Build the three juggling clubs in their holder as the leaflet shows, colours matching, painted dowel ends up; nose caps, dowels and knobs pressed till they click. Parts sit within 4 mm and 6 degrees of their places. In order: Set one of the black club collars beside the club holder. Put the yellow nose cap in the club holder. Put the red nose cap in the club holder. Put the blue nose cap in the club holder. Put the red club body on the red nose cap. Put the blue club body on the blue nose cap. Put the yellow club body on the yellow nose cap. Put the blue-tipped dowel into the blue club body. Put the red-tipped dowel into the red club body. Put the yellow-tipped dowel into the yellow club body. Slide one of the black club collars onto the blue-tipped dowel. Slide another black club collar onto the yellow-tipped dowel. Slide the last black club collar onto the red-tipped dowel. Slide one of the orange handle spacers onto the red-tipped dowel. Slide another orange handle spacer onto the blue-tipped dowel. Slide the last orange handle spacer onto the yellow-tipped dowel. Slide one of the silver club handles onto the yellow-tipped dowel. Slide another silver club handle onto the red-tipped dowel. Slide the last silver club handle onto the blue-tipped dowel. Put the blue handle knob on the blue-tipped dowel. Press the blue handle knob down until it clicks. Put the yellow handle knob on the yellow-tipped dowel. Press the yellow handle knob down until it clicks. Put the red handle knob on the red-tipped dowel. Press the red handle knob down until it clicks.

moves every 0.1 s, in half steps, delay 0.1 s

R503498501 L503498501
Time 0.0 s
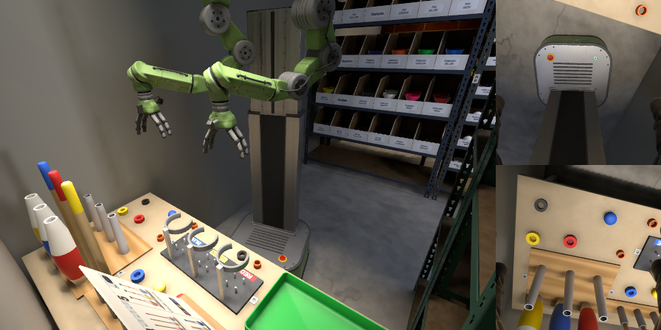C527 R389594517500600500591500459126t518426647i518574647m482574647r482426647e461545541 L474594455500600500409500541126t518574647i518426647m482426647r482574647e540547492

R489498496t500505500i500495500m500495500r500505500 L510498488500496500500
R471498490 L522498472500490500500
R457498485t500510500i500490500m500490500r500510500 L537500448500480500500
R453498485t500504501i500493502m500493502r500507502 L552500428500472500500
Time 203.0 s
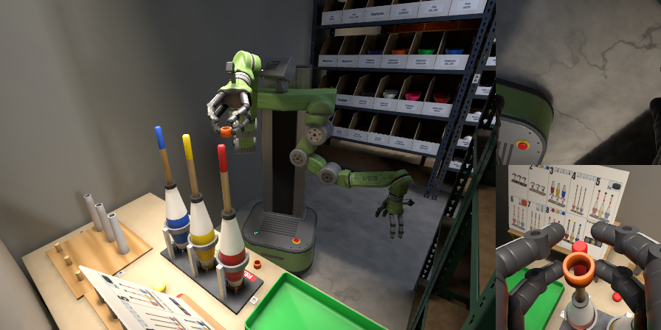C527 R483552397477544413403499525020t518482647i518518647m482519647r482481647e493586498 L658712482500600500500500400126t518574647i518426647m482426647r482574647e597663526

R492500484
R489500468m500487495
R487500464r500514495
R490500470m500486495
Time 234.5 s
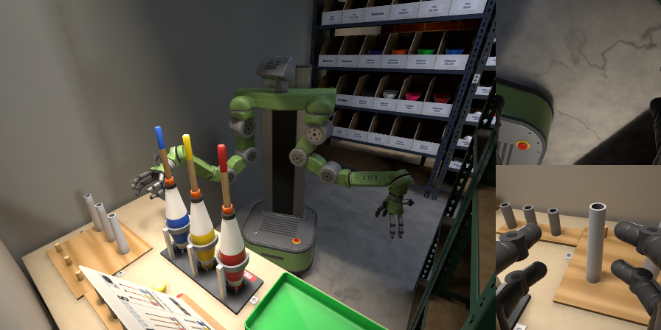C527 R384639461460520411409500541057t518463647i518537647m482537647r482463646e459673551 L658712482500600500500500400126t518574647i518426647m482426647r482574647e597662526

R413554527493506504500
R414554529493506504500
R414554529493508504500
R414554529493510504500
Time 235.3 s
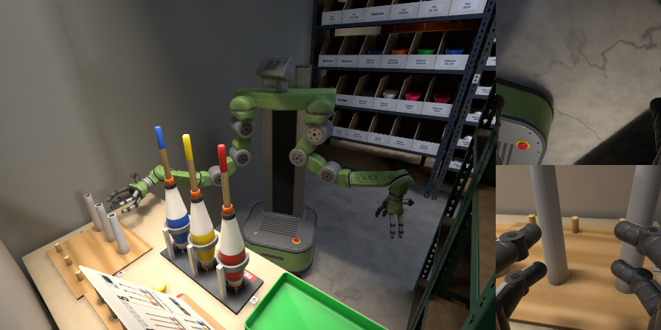C527 R345663473450507414414500551057t518463647i518537647m482537647r482463646e446675554 L658712482500600500500500400126t518574647i518426647m482426647r482574647e597662526

R442538522489510505500
R461524515494508505500
hold
R500500500
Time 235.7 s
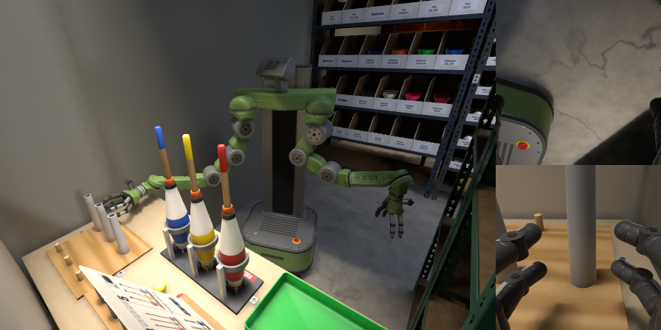C527 R333670478444500417417500556057t518463647i518537647m482537647r482463646e441674554 L658712482500600500500500400126t518574647i518426647m482426647r482574647e597662526

hold
hold
hold
hold
R504496498
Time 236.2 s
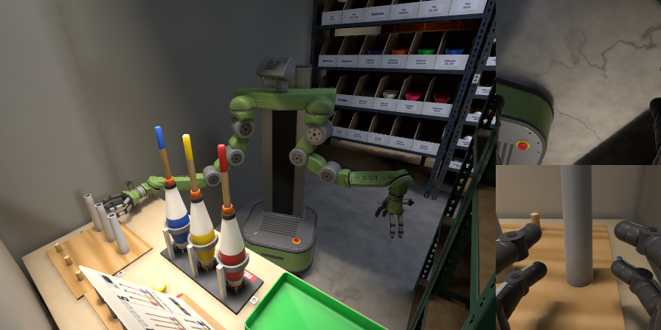C527 R333670477444500417417500556057t518463647i518537647m482537647r482463646e441674554 L658712482500600500500500400126t518574647i518426647m482426647r482574647e597662526

hold
hold
hold
R490498485t500502500i500497500m500497500r500503500
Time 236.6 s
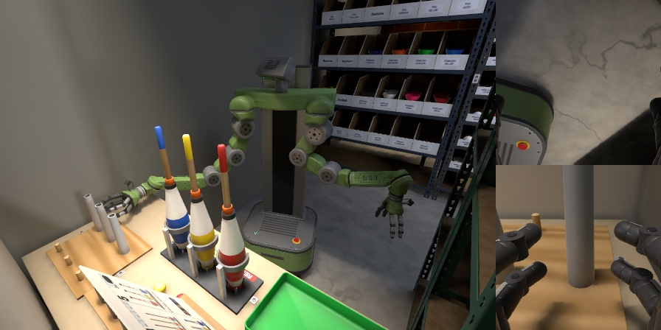C527 R334670477444500417417500556057t518463647i518537647m482537647r482463646e442674554 L658712482500600500500500400126t518574647i518426647m482426647r482574647e597662526

R479498470t500506499i500492499m500492499r500508499
R475498463t500501500i500499500m500499500r500501500
R477498467t500504499i500494499m500494499r500505499
R482498473t500501500i500499500m500499500r500501500
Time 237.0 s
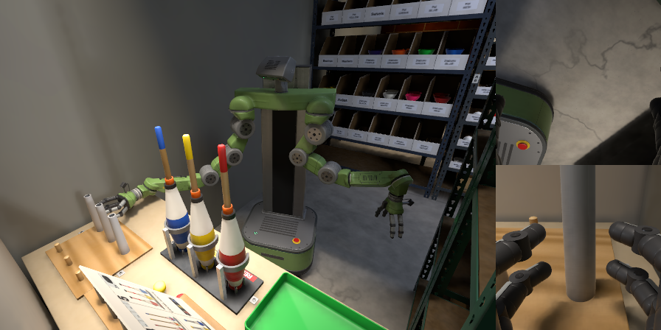C527 R329670471444500417417500556050t518467646i518533646m482533646r482467646e435670549 L658712482500600500500500400126t518574647i518426647m482426647r482574647e597662526

R488498484t500503500i500495500m500495500r500504500
R494498492t500501501i500499501m500499501r500501501
R498498496t500506501i500494501m500494501r500506501
Rt500511500i500490500m500494500r500510500
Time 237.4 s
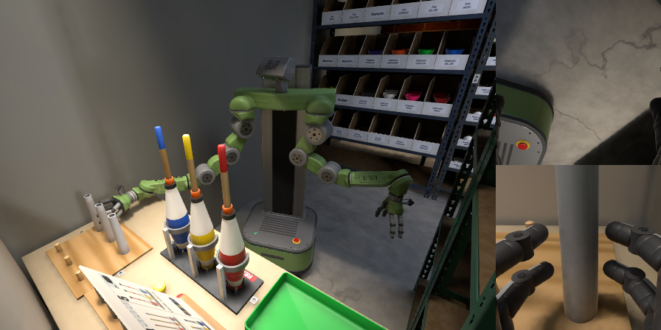C527 R327670467444500417417500556044t518469646i518529647m482529647r482470646e433667548 L658712482500600500500500400126t518574647i518426647m482426647r482574647e597662526

Ri500495500r500510500
Ri500494500m500494500r500505500
Rt500501500i500497500m500497500r500501500
Rt500503499i500491498m500492498r500506498
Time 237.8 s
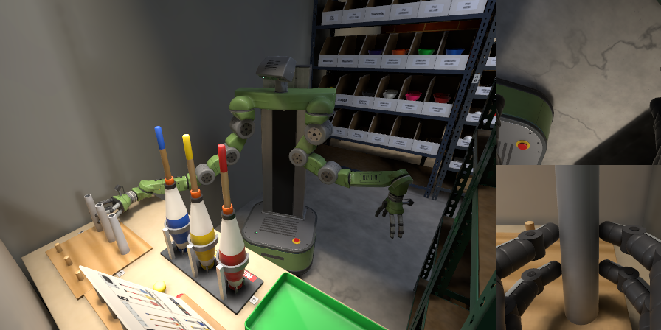C527 R327670467444500417417500556028t518478647i518523647m482524647r482477647e433667548 L658712482500600500500500400126t518574647i518426647m482426647r482574647e597662526

Rt500506498i500490496m500490496r500509497
Rm500491497
Ri500492497
R501498502i500493498m500493498
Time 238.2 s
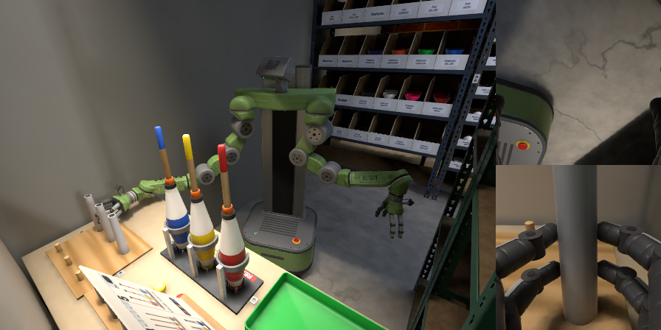C527 R327670467444500417417500556026t518479646i518521646m482522646r482478646e433667548 L658712482500600500500500400126t518574647i518426647m482426647r482574647e597662526

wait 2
R501474502t500511496i500485495m500486495r500516494
R501446502t500518493i500475490m500476490r500526489
R501418502t500520492i500472488m500472488r500529487
R504402500t500521491i500471487m500472488r500530487
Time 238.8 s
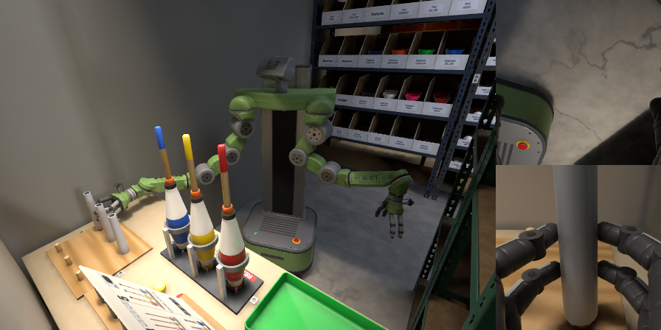C527 R326663467444500417417500556025t518479646i518520646m482521646r482479646e433666548 L658712482500600500500500400126t518574647i518426647m482426647r482574647e596662526

R515396495t500520491i500472487r500529487
R527396487
R538400482t500519492i500473488m500473489r500528488
R548404479
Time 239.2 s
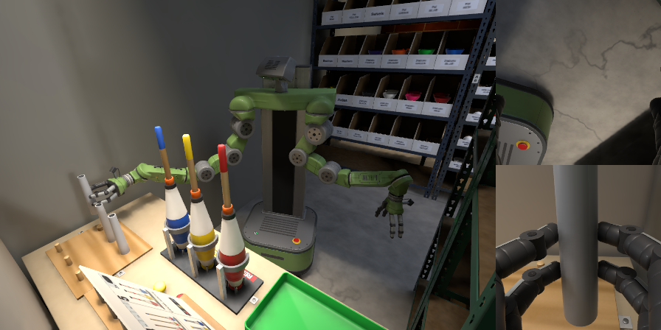C527 R330641465444500417417500556024t518480646i518520646m482521646r482479646e434661546 L658712482500600500500500400126t518574647i518426647m482426647r482574647e596662526

R553408476
R554408474498498501500
R556412473
R557414472
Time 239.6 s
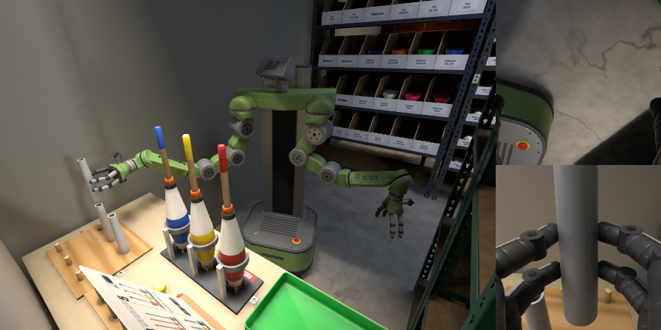C527 R343619459444500417417500556024t518480646i518520646m482521646r482479646e437656542 L658712482500600500500500400126t518574647i518426647m482426647r482574647e596662526

R561414470
R564414471
R564418471500498500500
R563418469
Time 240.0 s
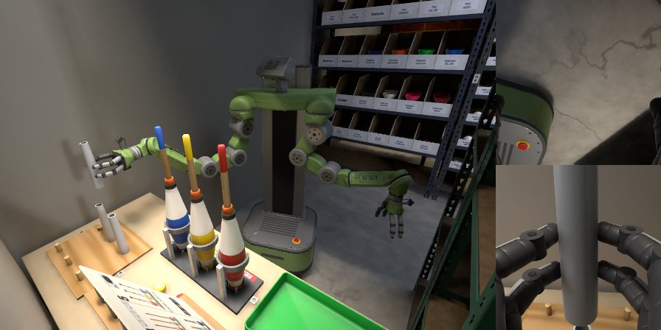C527 R355603453444500417417500556024t518480646i518520646m482521646r482479646e440650537 L658712482500600500500500400126t518574647i518426647m482426647r482574647e596662526

R563418469500498500500
R563418469
R566420470500498500500
R567422469
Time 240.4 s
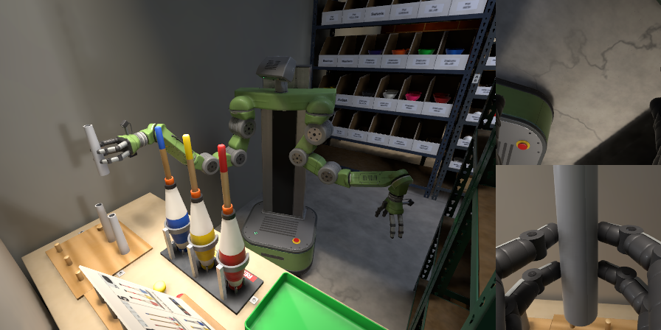C527 R368585446445500416416500555024t518480646i518520646m482521646r482479646e443641531 L658712482500600500500500400126t518574647i518426647m482426647r482574647e596662526

R567422469500498500500
R568422467
R571424467500498500500
R571428467
